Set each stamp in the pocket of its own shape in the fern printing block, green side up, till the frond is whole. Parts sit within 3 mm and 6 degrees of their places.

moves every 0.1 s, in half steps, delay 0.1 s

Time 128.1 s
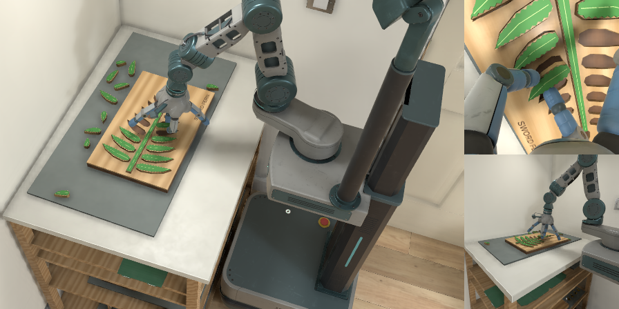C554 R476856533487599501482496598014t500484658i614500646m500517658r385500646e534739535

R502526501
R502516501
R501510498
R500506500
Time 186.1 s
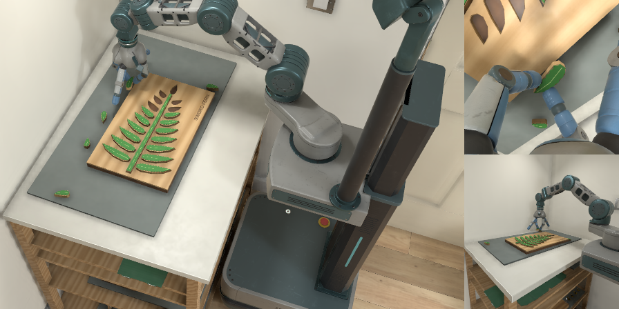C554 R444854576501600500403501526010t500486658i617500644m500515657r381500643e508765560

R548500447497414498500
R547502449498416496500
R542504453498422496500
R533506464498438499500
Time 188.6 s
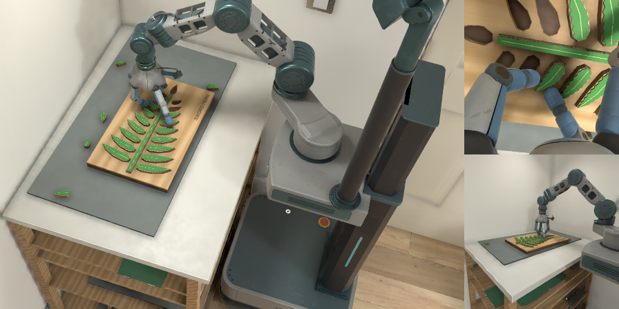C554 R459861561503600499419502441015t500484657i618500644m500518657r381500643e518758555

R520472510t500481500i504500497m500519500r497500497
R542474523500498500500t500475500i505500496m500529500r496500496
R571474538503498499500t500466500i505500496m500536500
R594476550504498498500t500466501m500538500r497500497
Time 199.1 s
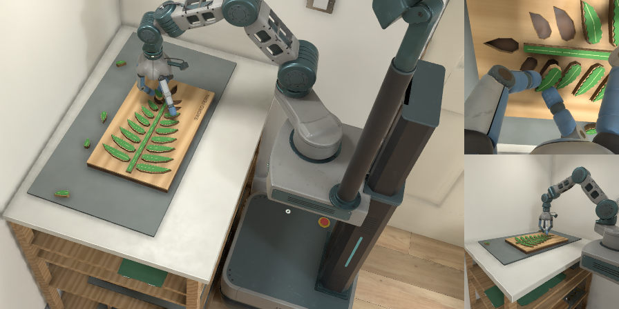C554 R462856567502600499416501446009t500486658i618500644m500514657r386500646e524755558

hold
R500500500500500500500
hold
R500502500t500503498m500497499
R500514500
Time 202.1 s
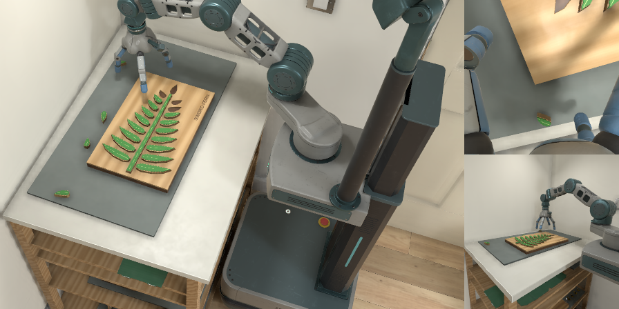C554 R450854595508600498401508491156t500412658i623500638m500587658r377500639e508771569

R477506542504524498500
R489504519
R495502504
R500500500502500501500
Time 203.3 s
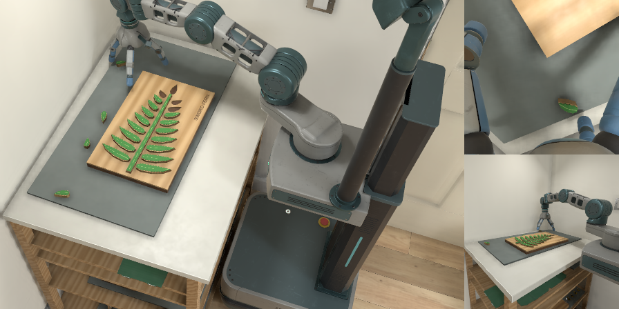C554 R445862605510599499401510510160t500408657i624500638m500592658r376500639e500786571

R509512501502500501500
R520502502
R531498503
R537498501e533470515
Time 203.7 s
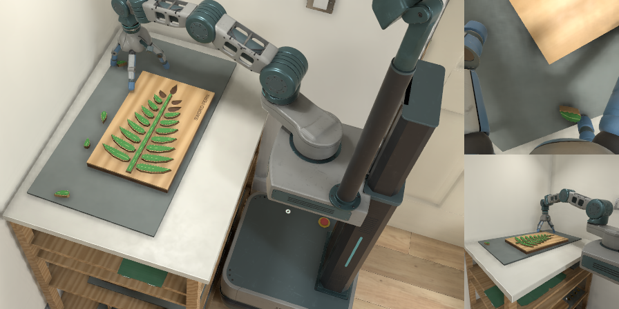C554 R447865605510599499401510511160t500408657i624500638m500592658r376500639e502784572

R535500500e532474512
R528498500
hold
R501494498
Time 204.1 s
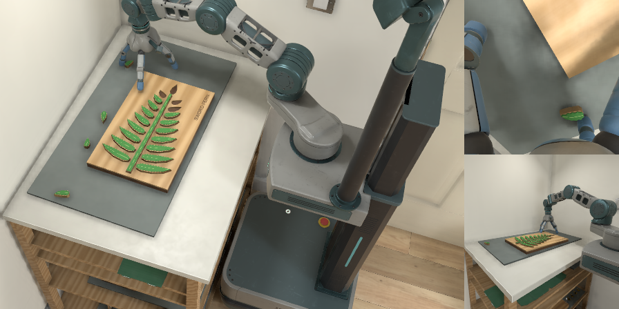C554 R454865605510600500401510511160t500408657i624500638m500592658r376500639e508778574

R499484502
R499472502
R500460500
R497456501500502500500t500506500m500494500
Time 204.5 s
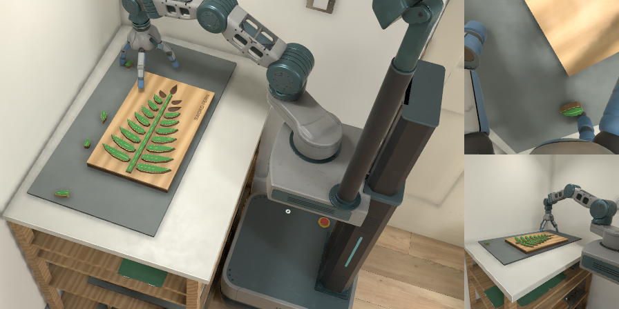C554 R454862605510600499401510511160t500408657i624500638m500592658r376500639e508776574

R491470504502512501500t500512500m500488500
R481488507502526504500t500512500m500489500
R469500512503544507500t500511500m500489500
R461500518505556508500t500511500m500489500
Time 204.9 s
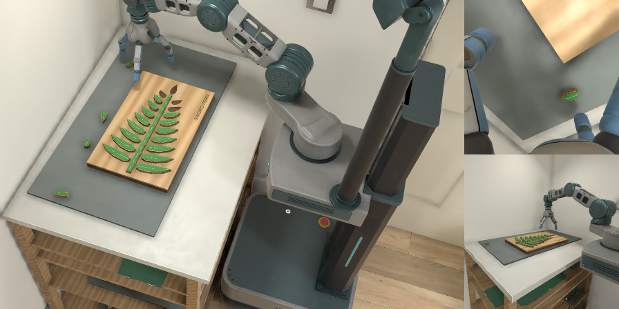C554 R452855606508600499402508520144t500419658i624500638m500582658r376500639e508775573

R458502519504560509500t500511500m500489500
R461502518504556509500t500511500m500489500
R469502516502544508500t500511500m500489500
R478504510501530505500t500512500m500489500
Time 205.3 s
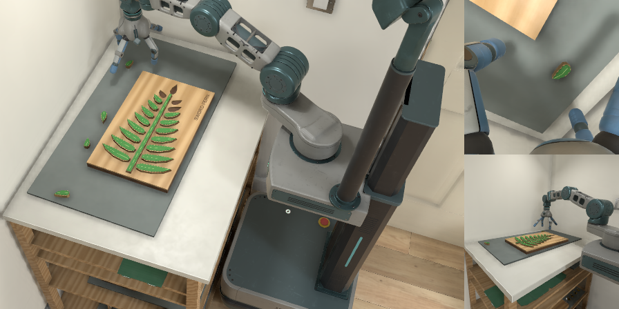C554 R443856610503600500419502558117t500433658i624500638m500569658r376500639e503781574

R488504504501514503500t500512500m500489500
R496500502t500512500m500489500
Rt500512500m500489500
Rt500512500m500488500
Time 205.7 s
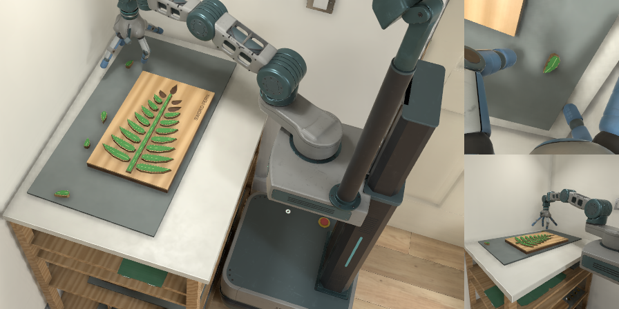C554 R440856611501600500428500569089t500448658i624500638m500556658r376500639e502785574

R500500500500500500500t500513500m500488500
Rt500513500m500487500
Rt500513500m500487500
Rt500513500m500486500
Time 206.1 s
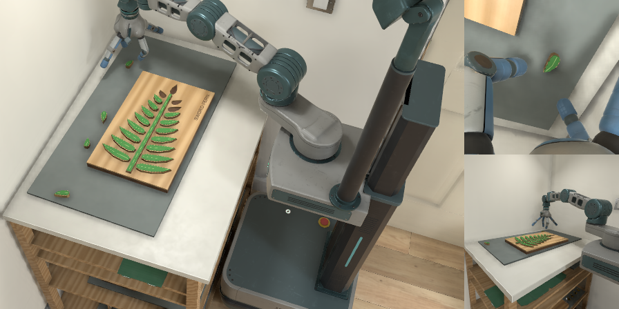C554 R440856611500600500428500569058t500465658i624500638m500542658r376500639e502785574

Rt500506499m500486499
Rt500506499m500487499
Rt500505498i500500501m500494497
Rt500513495i498500502m500485493r503500502
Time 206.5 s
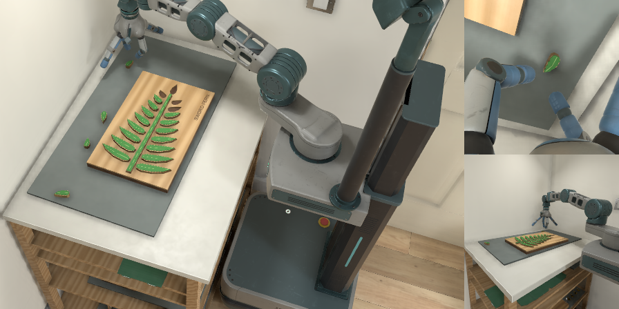C554 R440856611500600500427500569030t500476657i624500638m500525658r376500639e502785574

R498502499t500502499i499500501m500495498r500500499
R493508496500492500500t500504498i495500505m500489496r503500503
R488514493500482500500t500495503i501500499m500506503r498500498
R488516493500478500500t500500501i499500501m500502501r502500502
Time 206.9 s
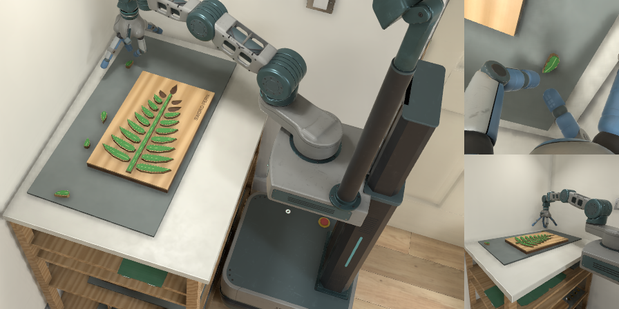C554 R440857611500600500426500567013t500484654i622500640m500515653r378500639e501785574

R490518494500482500500t500496502i502500498m500506503r498500499
R495532497500490500500t500501500i499500500m500498500r502500501
R496544500t500498501i502500498m500503502r498500498
R500538500t500502499i498500502m500498499r502500502
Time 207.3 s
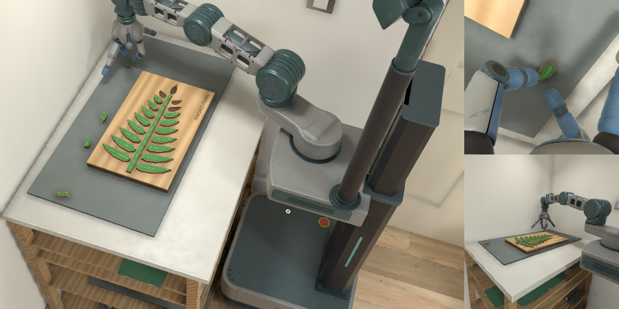C554 R438861610500600500418500557018t500481656i622500640m500518655r378500640e499790573

R500522500t500498501i502500498m500503502r498500498
hold
Ri502500498
hold
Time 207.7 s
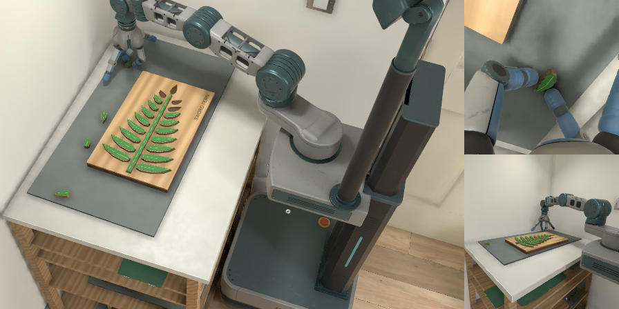C554 R438867610500600500418500557020t500480657i623500639m500520657r377500639e499792573

R500500500t500504500m500496500
hold
Rt500505500m500495500
Rt500505500m500496500
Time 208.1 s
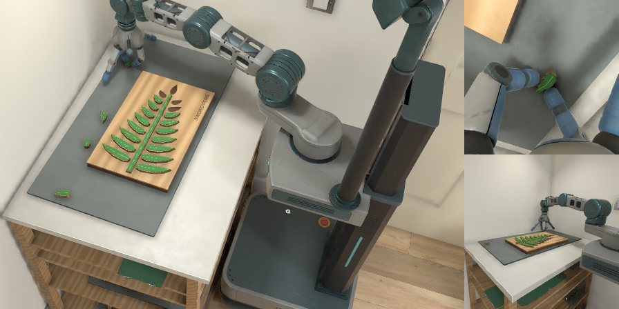C554 R438867610500600500418500558015t500483657i624500638m500517657r376500638e499792573

Rt500505500m500496500
Rt500503500m500498500
R500494500t500502499i498500502m500496498r501500501
R500486500i496500504r503500502
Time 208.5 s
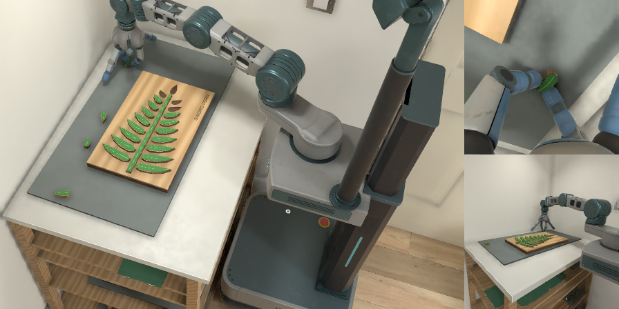C554 R438867610500600500418500558010t500487658i624500638m500515658r376500638e499792573

R500474500t500503498i495500505m500494497r504500503
R500462500i494500505r505500504
R500456500i497500502m500495498r505500504
R500458500
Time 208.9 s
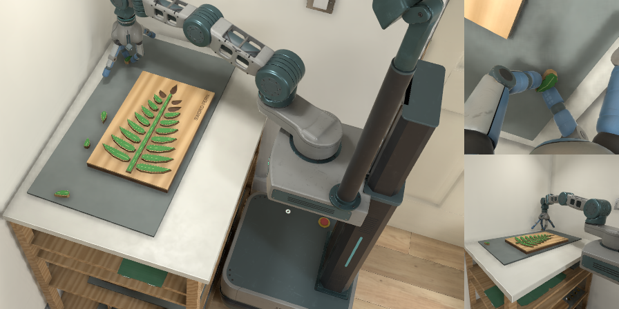C554 R437861610500600500418500558009t500487657i618500643m500515657r381500642e499790573

R500470500i497500502r504500503
R500486500
R501498498500498500500
hold
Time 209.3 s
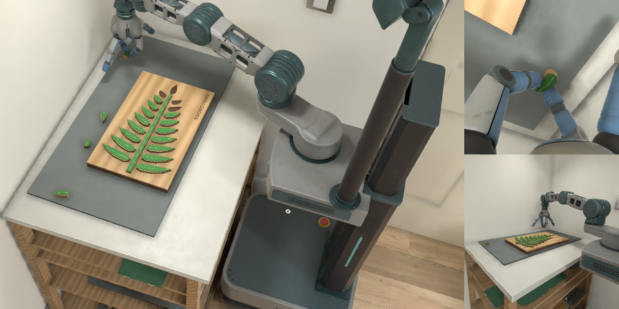C554 R437855610500600500418500557009t500487657i615500645m500515658r385500645e499788573

hold
R500500500
R507498492500494500500e510486506
R517494480500482500500
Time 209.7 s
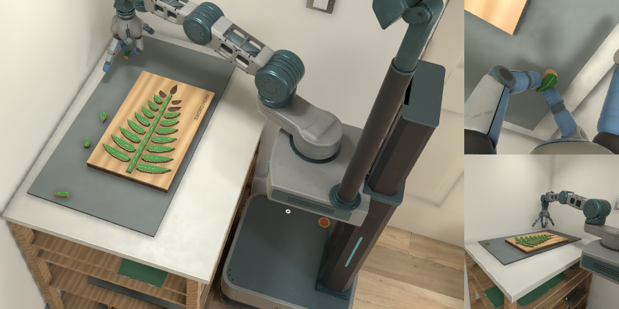C554 R438856610500600500417500556009t500487657i615500645m500515658r385500646e499788573

R532490463500464500500
R547492442499448502500
R556496431497438501500
R561496430498436499500
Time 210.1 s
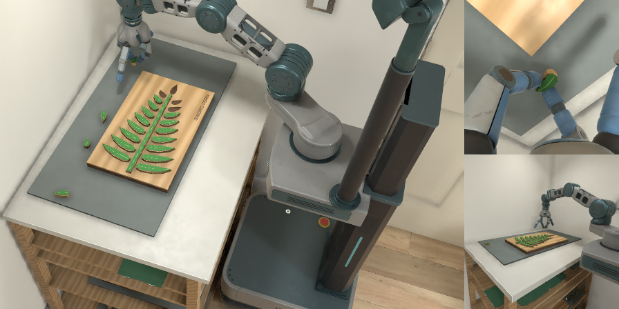C554 R445854600499600500405499530009t500487657i615500645m500515658r385500646e508775572

R558498428498434499500
R558500428498434499500
R558502432498438499500
R554504434498440499500
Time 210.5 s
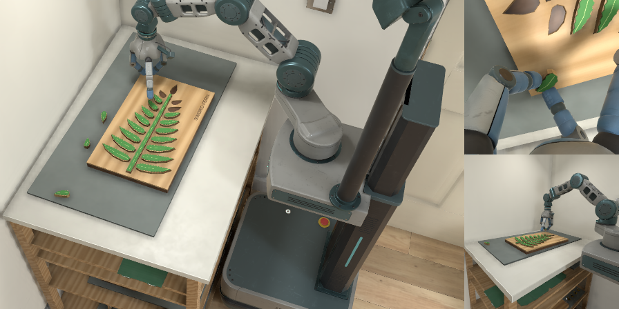C554 R459854583499600500403499476009t500487657i615500645m500515658r385500646e522759565

R546506444497448498500
R535508458498462499500
R520506475498478499500e518498494
R507502488
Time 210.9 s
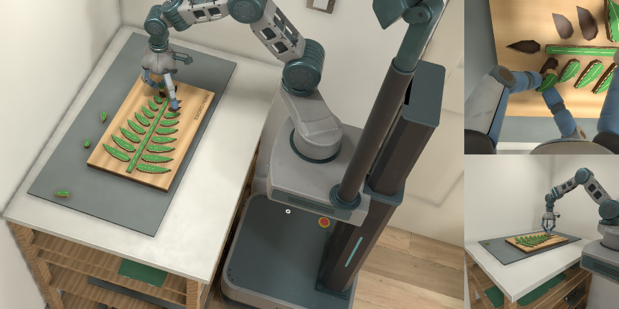C554 R466856574499600499414499449008t500487657i615500645m500515658r385500646e529756562

R503500499498498499500
hold
hold
R500514500
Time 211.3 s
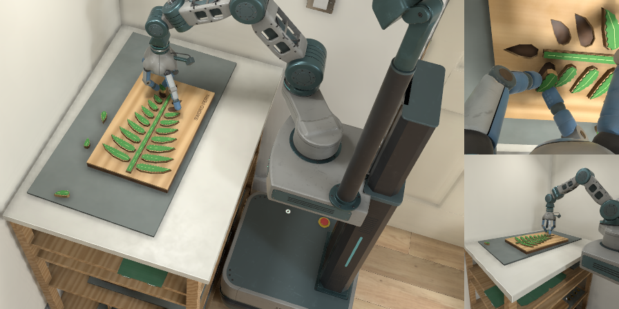C554 R467856574500600498415499448008t500487657i615500645m500515658r385500646e529756562

R500526500
R500524500
R499516502
R500510500
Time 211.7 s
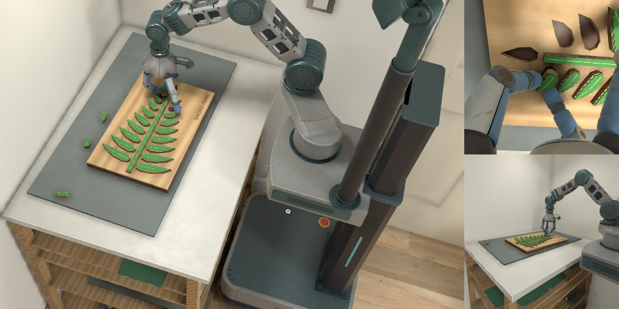C554 R467860574500600498415499448008t500487657i615500645m500515658r385500646e527757563

R500506500
hold
Rt500502499i499500501m500496498
Rt500501500m500499500
R502502501t500499500i501500500m500501500
Rt500497500i501500499m500503500
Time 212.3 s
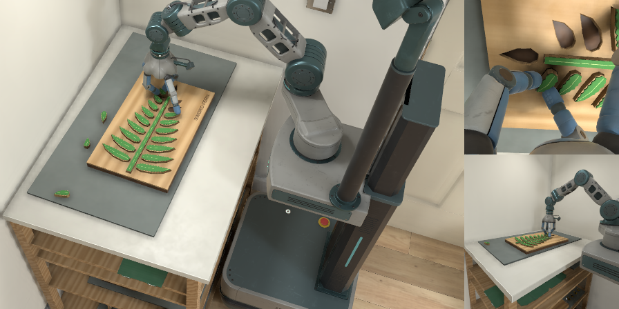C554 R467861574500600498415499448009t500487657i614500646m500515658r385500646e527758563

Ri500500499
hold
R500500500
Rt500498501
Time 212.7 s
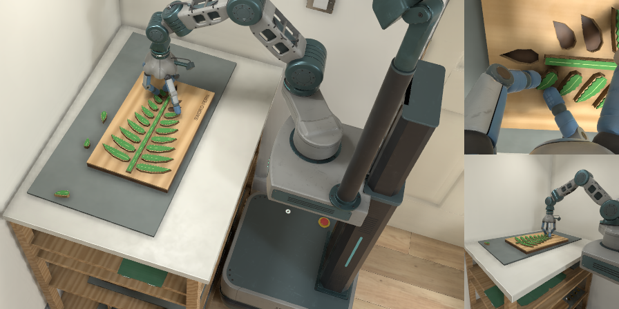C554 R467861574500600498415499448012t500485657i614500646m500516657r385500646e527758563

Rm500502501
Rm500501500
Rt500498500
hold
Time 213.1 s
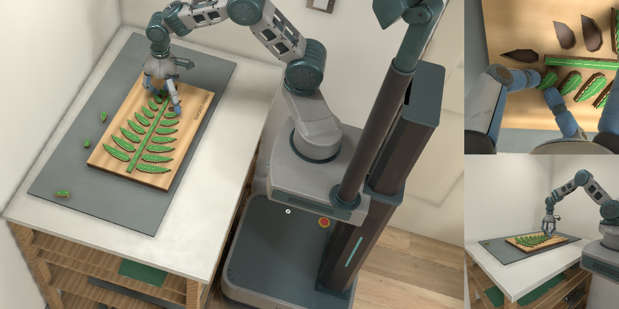C554 R467861574500600498415499448014t500485657i614500645m500517657r385500646e527758563

hold
R500492500
R498480499t500494501i501500500m500505500r499500499
R490478482500502500500t500483500i505500497m500516500r495500496
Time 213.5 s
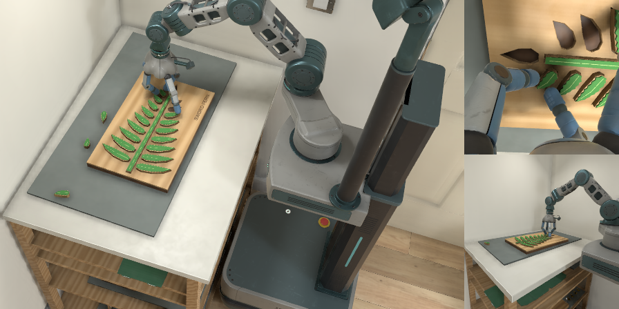C554 R467860574500600498415499448016t500483657i615500645m500518657r386500646e527758563

R479482457500506500500t500473500i507500495m500527500r493500494
R463484426501508498500t500471500i506500495m500535500r494500495
R450484402503510499500t500465500i505500496m500538500r496500497
R443488389503512499500t500464500m500539500
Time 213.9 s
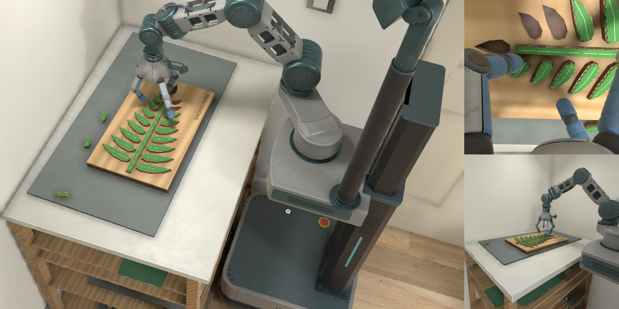C554 R461856563500600499412500452079t500451658i621500640m500549658r379500640e525756558

R441494385503514499500t500462499m500534500r498500498
R443496386503514499500
R441498385504514500500t500488499m500514499e450526432
R441498385504514500500m500507499
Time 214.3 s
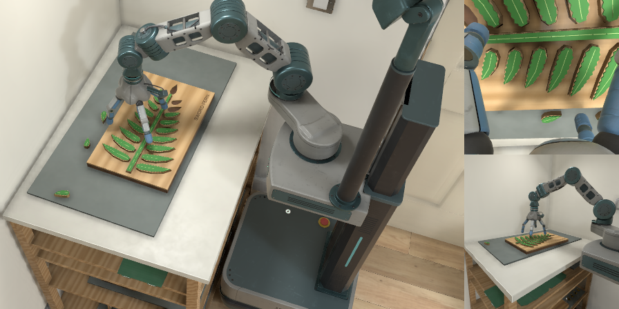C554 R449854539501600501408501461160t500409657i624500638m500587658r377500638e515758545

R443498386503512499500
R441498385503512499500r500500501
R441498385503512502500
R443498386503512502500r499500500
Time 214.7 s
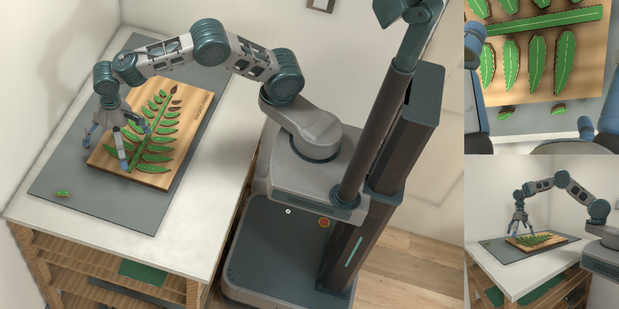C554 R436854514502600504404503471160t500407657i624500638m500592657r376500638e503765529

R443498386503514502500
R443504389503514502500
R447510395503512502500
R457512416503508502500
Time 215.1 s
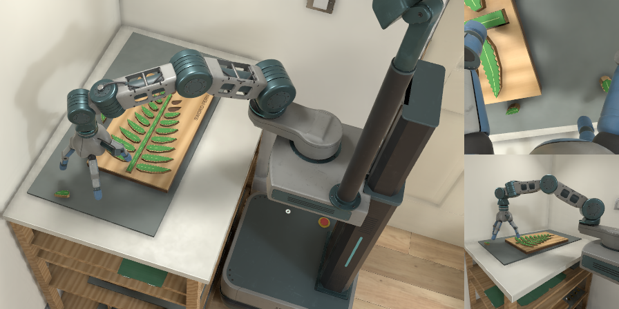C554 R424854491502600506402503481160t500407657i624500638m500592657r376500638e492774510

R469512439502506501500
R484506469
R494502491
hold
